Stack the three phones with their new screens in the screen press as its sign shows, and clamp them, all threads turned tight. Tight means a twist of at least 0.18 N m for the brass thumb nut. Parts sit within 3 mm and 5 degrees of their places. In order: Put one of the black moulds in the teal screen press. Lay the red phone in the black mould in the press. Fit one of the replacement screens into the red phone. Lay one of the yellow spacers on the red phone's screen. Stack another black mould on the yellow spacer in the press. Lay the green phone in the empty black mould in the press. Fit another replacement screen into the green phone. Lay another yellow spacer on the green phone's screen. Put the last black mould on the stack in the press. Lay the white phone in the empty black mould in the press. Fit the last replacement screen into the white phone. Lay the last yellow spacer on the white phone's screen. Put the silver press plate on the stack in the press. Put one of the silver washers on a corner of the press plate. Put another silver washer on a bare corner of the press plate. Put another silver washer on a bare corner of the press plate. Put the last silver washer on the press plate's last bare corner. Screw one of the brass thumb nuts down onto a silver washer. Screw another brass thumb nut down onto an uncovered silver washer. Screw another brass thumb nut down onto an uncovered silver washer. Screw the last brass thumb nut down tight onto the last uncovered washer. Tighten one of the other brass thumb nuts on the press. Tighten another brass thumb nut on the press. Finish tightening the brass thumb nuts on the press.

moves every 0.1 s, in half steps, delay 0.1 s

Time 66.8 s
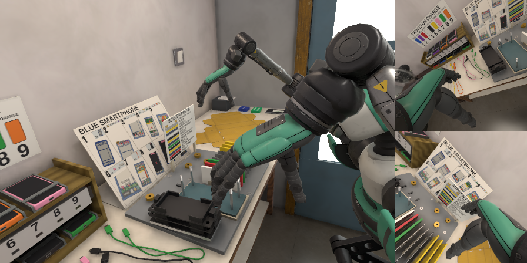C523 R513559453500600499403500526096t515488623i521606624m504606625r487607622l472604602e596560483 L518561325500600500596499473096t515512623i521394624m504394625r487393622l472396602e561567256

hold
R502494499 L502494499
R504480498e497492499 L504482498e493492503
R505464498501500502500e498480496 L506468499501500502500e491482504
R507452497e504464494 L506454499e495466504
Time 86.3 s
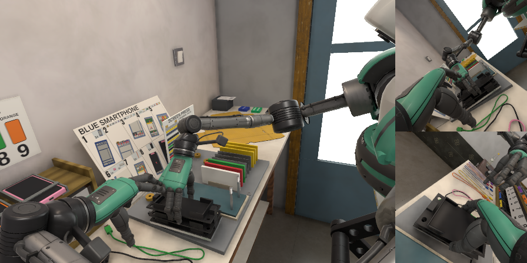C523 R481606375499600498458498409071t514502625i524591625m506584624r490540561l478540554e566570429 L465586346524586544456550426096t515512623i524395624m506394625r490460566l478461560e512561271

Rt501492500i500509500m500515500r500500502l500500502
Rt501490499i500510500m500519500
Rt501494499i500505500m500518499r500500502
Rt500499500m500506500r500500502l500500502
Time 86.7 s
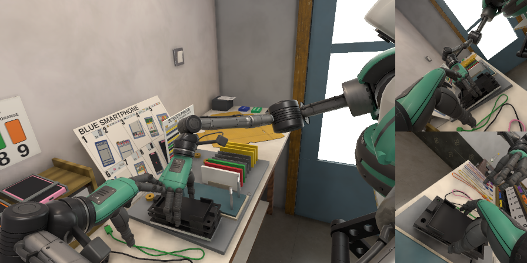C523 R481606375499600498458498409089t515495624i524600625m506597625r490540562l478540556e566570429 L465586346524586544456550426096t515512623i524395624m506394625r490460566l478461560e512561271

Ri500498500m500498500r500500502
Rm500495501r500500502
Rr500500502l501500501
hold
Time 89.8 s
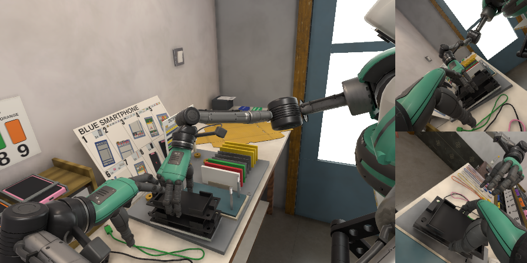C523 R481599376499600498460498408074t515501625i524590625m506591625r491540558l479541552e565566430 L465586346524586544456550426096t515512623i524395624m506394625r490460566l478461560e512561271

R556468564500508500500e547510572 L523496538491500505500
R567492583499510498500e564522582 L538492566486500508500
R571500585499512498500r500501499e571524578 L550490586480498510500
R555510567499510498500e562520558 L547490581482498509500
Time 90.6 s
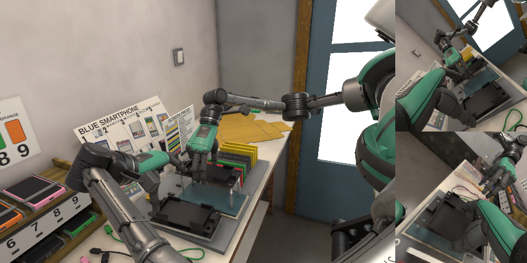C523 R499594398498600499451498413074t515501625i524590625m506591625r490542556l478542551e583570452 L476584366517594530452534419096t515512623i524395624m506394625r490460566l478461560e510560274

hold
R502506499499500498500
R503512501499502498500
R500516500
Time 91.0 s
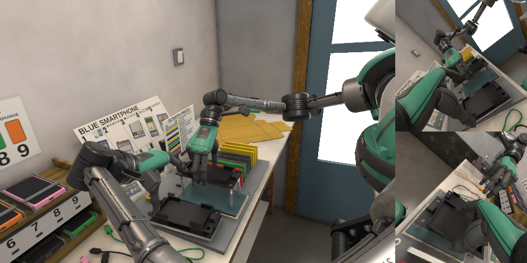C523 R500595398499600499451498413074t515501625i524590625m506591625r490542556l478542551e583570452 L476584366517594530452534419096t515512623i524395624m506394625r490460566l478461560e510560274

R500512500 L500500500
R500508500
hold
hold
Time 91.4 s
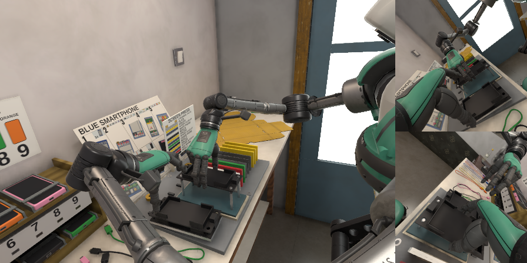C523 R500598398500600498450498413074t515501625i524590625m506591625r490542556l478542551e584572452 L476584366517594530452534419096t515512623i524395624m506394625r490460566l478461560e510560274

hold
R502500499
R502504499
R500510500
R500512500
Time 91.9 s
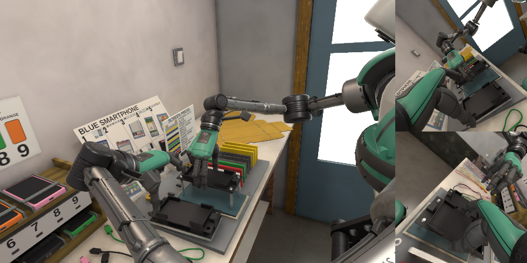C523 R500599398499600498450498413074t515501625i524590625m506591625r490542556l478542551e584572452 L476584366517594530452534419096t515512623i524395624m506394625r490460566l478461560e510560274

R500510500
R502510499t502548492r500501500
hold
R501504497
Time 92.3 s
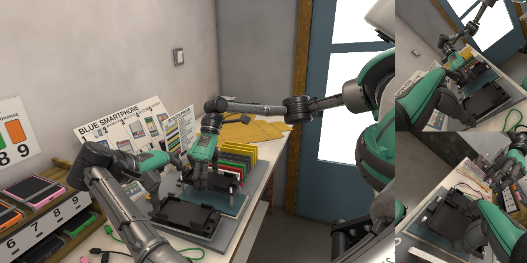C523 R500601398500600498450498413074t514501625i524590625m506591625r490542556l478542551e584573451 L476584366517594530452534419096t515512623i524395624m506394625r490460566l478461560e510560274

hold
R502500499
R501498502
hold
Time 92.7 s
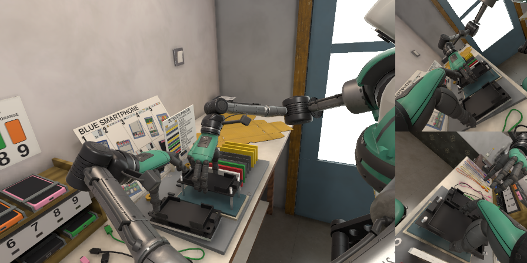C523 R500602398500600498450498413074t514501625i524590625m506591625r490543556l478542551e584573451 L476584366517594530452534419096t515512623i524395624m506394625r490460566l478461560e510560275

R499500503
R498500501
R499500498
R501500497
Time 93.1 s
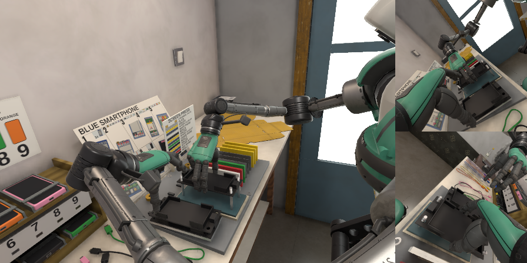C523 R500602398500600498450498413074t514501625i524590625m506591625r490543556l478542551e584573451 L476584366517594530452534419096t515512623i524395624m506394625r490460566l478461560e510560274

R502502499
hold
hold
R500498500
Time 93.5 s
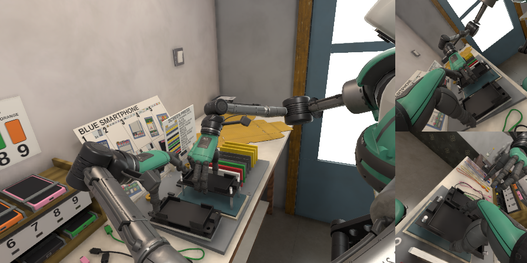C523 R500602398500600498450498413074t514501625i524590625m506591625r490543556l478542551e585573451 L476584366517594530452534419096t515512623i524395624m506394625r490460566l478461560e510560274

hold
R500506500
R500520500
R502532499
R502538499
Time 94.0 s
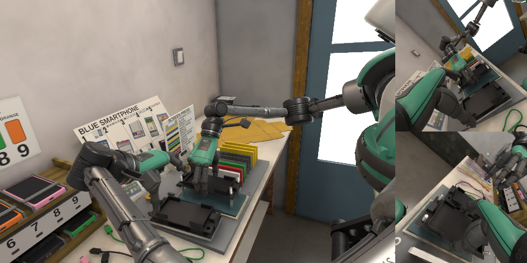C523 R499605398500600498450498413074t514501625i524590625m506591625r490543556l478542551e585574451 L476584366517594530452534419096t515512623i524395624m506394625r490460566l478461560e510560274

R502540499t504548492
R500536500499502498500
R500526500
R500512500
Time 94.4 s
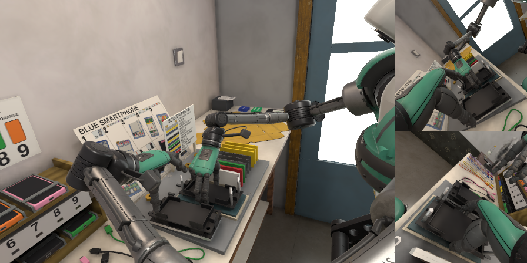C523 R500613398500600498450498414074t514501625i524590625m506591625r490543556l478542551e586577450 L476584366517594530452534419096t515512623i524395624m506394625r490460566l478461560e510560274

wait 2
Rt502525499i499487500m500488499
Rt500499500i500499500m500499500
R502502499500500500500i500501500m500501500
Rt500499500i500502500m500502500
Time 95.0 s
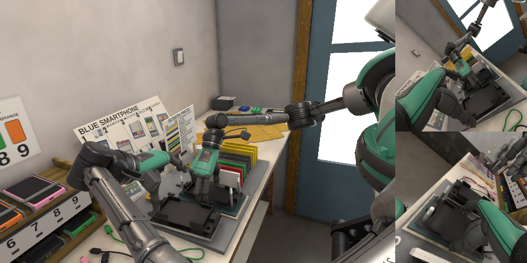C523 R500614398500600498450498414076t514500624i524590625m506591625r490543556l478542551e586578450 L476584366517594530452534419096t515512623i524395624m506394625r490460566l478461560e510560274

Ri500503500m500503500
Rt500499500i500503500m500504500
Rt500499501
R500500500m500504501
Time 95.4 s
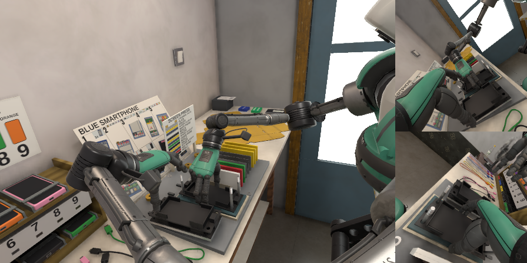C523 R500614398500600498450498414080t513498624i524594625m506593625r490543556l478542551e587578450 L476584366517594530452534419096t515512623i524395624m506394625r490460566l478461560e510560274

hold
Rt501499500m500500501
Rm500499500
hold
Rt500498499
hold
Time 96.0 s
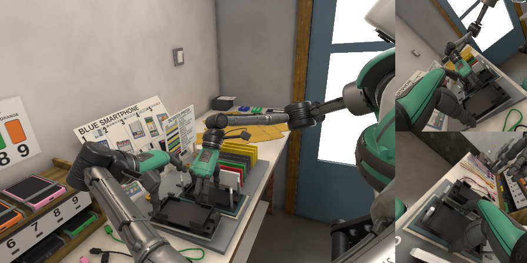C523 R500614398500600498450498414083t514497625i524595625m506595626r490543556l478542551e586578450 L476584366517594530452534419096t515512623i524395624m506394625r490460566l478461560e510560274

hold
R500476500t501502500i500499500m500499500r500497510l501497509 Lt500495501i500509501m500506500
R500446500i500498501m500498500 Lt500489501i500514501m500511500
R500410500t502518502i499490501m500491500r500499506l500498506 Lt500489501i500514500m500512500
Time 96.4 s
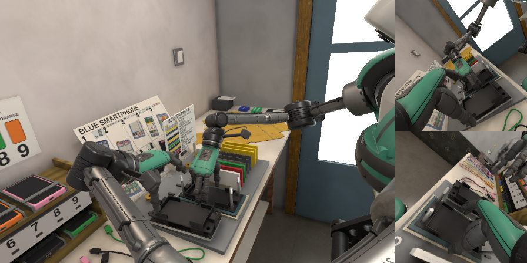C523 R500611398500600498450498414082t514497625i524594625m506595626r490541561l479540555e586578450 L476584366517594530452534419096t515509624i524400625m506397625r490460566l478461560e510560274

R504394507498500501500t502532499i499483500m500484498r500501498l500501499 L504500502t500487500i500511500m500512500
R519400531491500505500t500498499i500503499m500501499r500500501l500500501e514468531 L509500515499498503500t500488500i500512500m500512500
R536422562483500510500t500488498i501509499m500507500r500500502e550486547 L519502535497498507500t500487500i500513500m500512500e495496510
R553452590475500513500t499481499r500500502l500500502 L535504568494500509500t500487500i500512500m500512500e490496522
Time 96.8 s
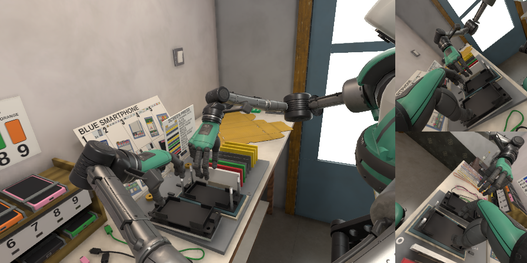C523 R502591401497600494450494414059t515513626i523587626m506587625r490540564l479539558e585571453 L477585367515594530453533419064t515494624i524417625m506413625r490460566l478461560e510560275

R559476604470498516500r500500501l500500501 L547504593493500511500t500489500i500512500m500512500
R561490611468498517500 L555508605491498512500t500490500i500512500m500512500
R561492611469498519500 L556508607492498514500t500491500i500512500m500512500
R561492608471500518500 L556506607492498514500t500491500i500505500m500512500e482494570
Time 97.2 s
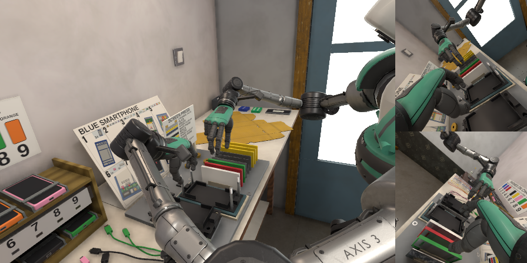C523 R513586421485595474453470417079t515500625i524594625m506593625r490540566l478539560e604574463 L486586386508597524451525417035t515480624i524432625m506428625r490460566l478461560e507560282

R560492606471500518500 L556506607492498514500t500490500i500506500m500505500e483490576
R555492602472498515500 L556506607492498514500t500491500m500505500e486488584
R549496592473498514500 L556514607492500514500t500497499i499504499m500503499r500500499e491490590
R535498565480498510500 L550526601492500514500t501484495i498510497m500511496r500500497l501500498
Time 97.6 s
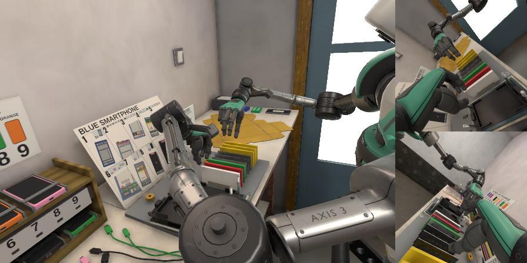C523 R525583441474586456459449425079t515499625i524594625m506593625r490540566l479539560e621576466 L497588407499598518449515415016t515469624i524439626m506437626r490460566l478461560e503558298

R521500539490500506500 L545544590494498513500t500499500i500501500m500501500r499500500l501500500
R509500515497500502500 L529556559496498509500t501488497i500505499m500504499r500500499l500500499
L515558528t499506502i501495501m500496502r500500501l500500501
L502538508r500500501
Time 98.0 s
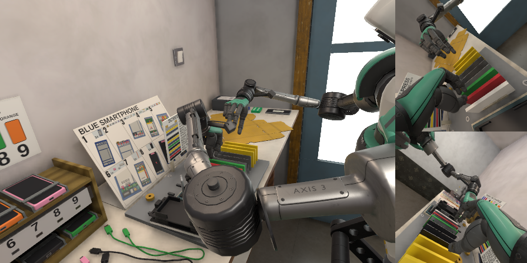C523 R528582449470581450461442429079t515499625i524594625m506593625r490540566l479539560e625577466 L505597423491599513449507414003t516461622i523444624m506442624r490460565l479461559e504559315

L500516500t499507502
Li500498501
hold
L500500500
R500500500 L497508499
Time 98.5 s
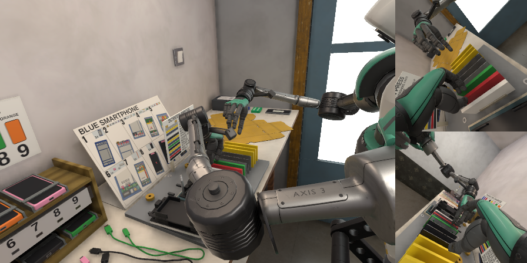C523 R528582448471581450461442428079t515499625i524594625m506593625r490540566l479539560e625577466 L505601424491599514449507414013t515467624i524439625m506439625r490460566l479461560e504561315

L497518499
L497520499
L499516498
L500512500
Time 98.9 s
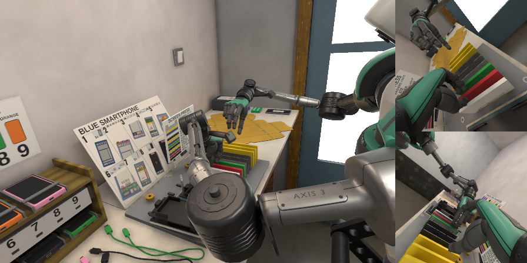C523 R528583449471582450461442428079t515499625i524594625m506593625r490540566l479539560e625577466 L505603424491599514449507414013t515467624i524439626m506439625r490460566l479461560e505562315

L500512500
L500510500
hold
hold
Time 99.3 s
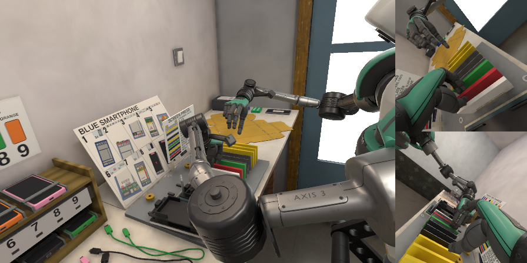C523 R528583449471581450461442428079t515499625i524594625m506593625r490540566l479539560e625577466 L505605424491599514449507414011t515466624i524439626m506439625r490460566l479461560e505563315

Lt500497501i500506500m500504500
hold
Lt500496500i500506499m500504500
L499504498t500498500i500506500m501499501
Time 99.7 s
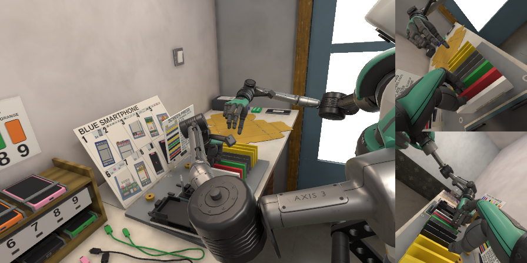C523 R528583448471581450461442428079t515499625i524594625m506593625r490540566l479539560e625577466 L505605424491599514449508414006t515464625i524444626m506443625r490460566l479461560e505563315

Lt501492497i499504498m500502499r500500499l500500499
Lt502484494i498507497m500505497r500500497l500500497
Lt502479491i498509495m499508496l501500497
Lt502480492r500500497
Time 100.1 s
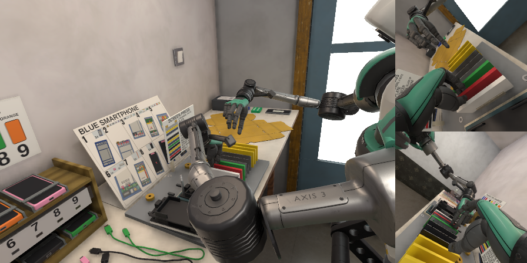C523 R528583448471582450461442428079t515499625i524594625m506593625r490540566l479539560e625577466 L505605424491599514449508414002t515462624i523446625m506444624r490460564l478461558e505563315

L500490500t502482493i498509496r500500497l501499497
L500468500e494478501
L501436502t502485495i498508497m500507497r500500497
L503406501t502487496i498507497m500505498r500499497l500500498
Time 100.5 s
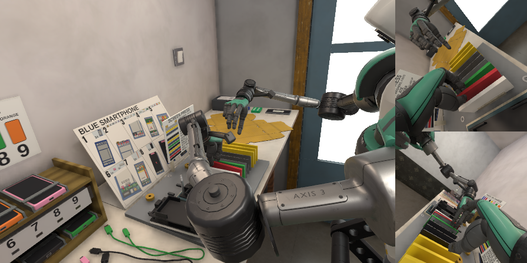C523 R528583449471581450461442428079t515499625i524594625m506593625r490540566l479539560e625577466 L504602423491599514449507414001t515461623i524446625m505444624r490460561l479460555e505562315

L498404492505500497500t502488496l500500498
L489424478515500491500t503486495i498508497m500506497r500499497l500500498
R498500492498500501500 L482456467526500484500t503484494i498509497m500507497l500499498
R489498478 L478482460531500481500t503483493i498510496m500508496r500499498
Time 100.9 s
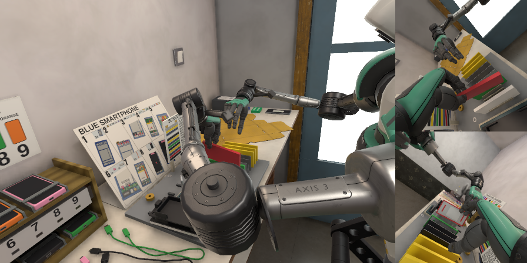C523 R529583449470581450461442429079t515499625i524594625m506593625r490540566l479539560e625577466 L503585421494598521449515415000t514460624i524446625m506444624r490459558l479460552e503556313

R479496459495500503500 L477496458534500479500
R469494437491500505500 L477500458534500479500r499499499l500499499
R461496421489500505500e477520486 L477500458535500481500e519544439
R458494413490500506500e474520485 L478500460533502482500
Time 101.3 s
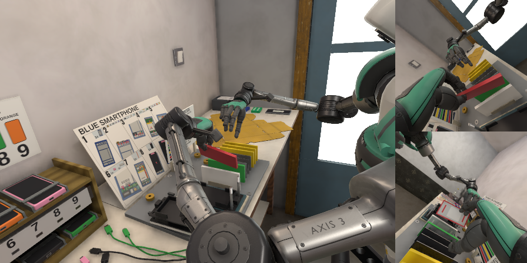C523 R523582439469578446463438431079t515499625i524594625m506593625r490540566l479539560e623580464 L499583414507590543454542422000t514460624i524447625m506444624r490458556l478459551e505566299

R457492411488500507500e470524481 L478500460533500482500
R456492409488500507500e467528476 L478500460532500480500
R458494416488500507500e465526474 L477500462531500481500
R463494424490500506500 L480502468527500483500
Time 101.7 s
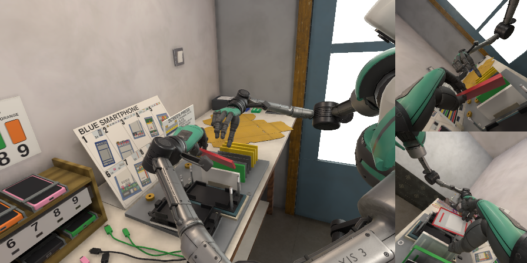C523 R514580420466573440465431436079t515500625i524594625m506593625r490540566l479539560e617584460 L495582406518575563461564434000t514460624i524447625m506444624r490458556l478458551e510574289

R473496441491500505500 L488502477520500487500
R484496463 L493500485514500492500
R491498482
R497498495498502501500
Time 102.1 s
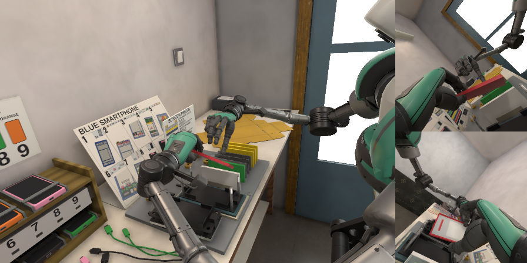C523 R509580410464569437467427439079t515500625i524594625m506593625r490540566l479539560e611588456 L492582402523565573466575444000t514460624i524447625m506444624r490458556l478458551e514581286

Lt504482494m499509496r500499500
L500500500
hold
R501502497504500502500
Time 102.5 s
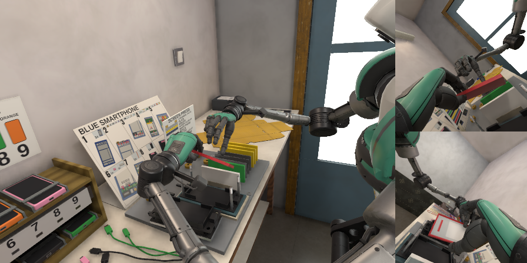C523 R509579409463568437467427440079t515500625i524594625m506593625r490540566l479539560e611588456 L492582402523565573466575444000t514460624i524447625m506444625r490457556l478458551e514581286

R499504494508500505500
R496506490511502507500
R496506490514502508500
R496508490517502508500 Lt505482493i498509497
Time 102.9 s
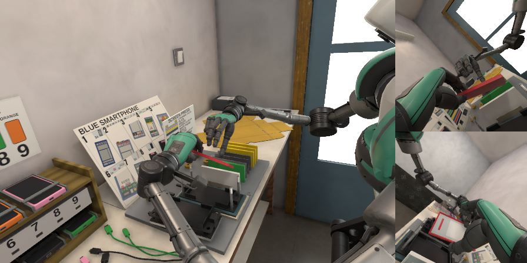C523 R508581408460570441469429436079t515500625i524594625m506593625r490540566l479539560e611588456 L492583402523565573466575444000t514460624i524447625m506444625r490457556l478458551e514581286

R496508490516502511500
R497510488515502509500
R494514487514502508500
R492516486510502505500
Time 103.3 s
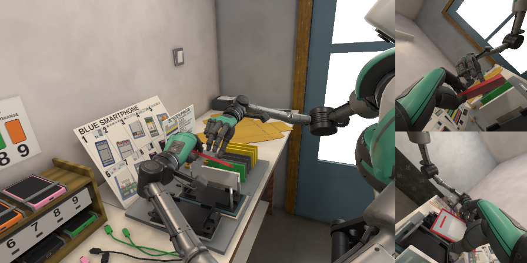C523 R507583406455574450473435429079t515500625i524594625m506593625r490540566l479539560e611588456 L492582402523565573466575444000t514460624i524447625m506444625r490457556l478458551e514581286

R490518487
R491516489
hold
hold
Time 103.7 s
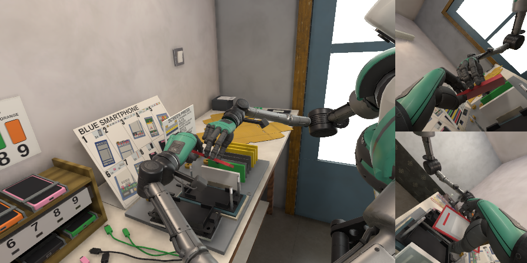C523 R505586404454575452473437427079t515500625i524594625m506593625r490540566l479539560e610589455 L492583402523565573466575444000t514460624i524447625m506444625r490457556l478458551e514581286

hold
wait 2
R501498502502498499500
hold
R501498502502498499500
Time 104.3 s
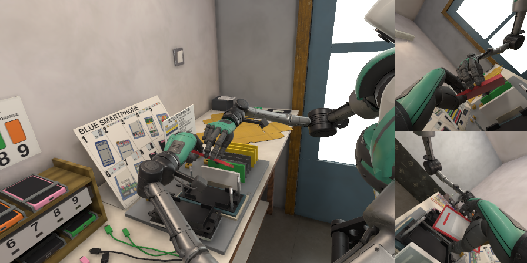C523 R505586404454575453474437427079t515500625i524594625m506593625r490540566l479539560e610589455 L492583402523565573466575444000t514460624i524447625m506444625r490457556l478458551e514581286

hold
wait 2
Rt500504500i500495500m500495500
hold
Rt500504500i500495500m500495500
